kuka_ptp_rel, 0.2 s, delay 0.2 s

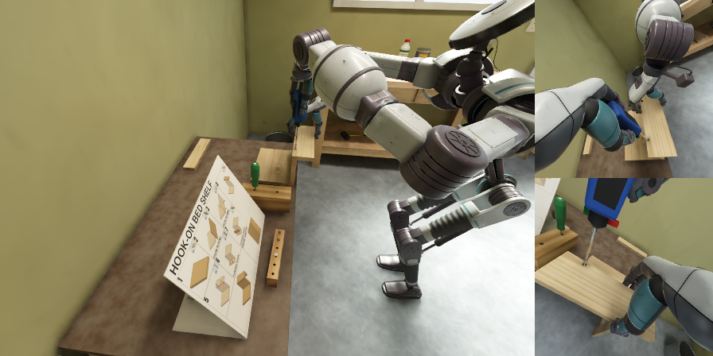R joints 120 37 -87 121 54 -88 85, 683 -11 162, -1 2 -100, 100 -1 -1, 78, tips 22 7 153, 30 106 155, 6 106 154. L joints 129 48 -77 101 109 -72 -19, 716 107 335, 2 2 -100, -29 96 1, 35, tips 25 -29 153, 29 -85 154, 6 -83 154. Torso joints 370. Base. Camera 718 1018 727, 9 -78 -62, -99 -13 1

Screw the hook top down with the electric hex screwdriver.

R: GRIP(63.3)
L: GRIP(20.1)
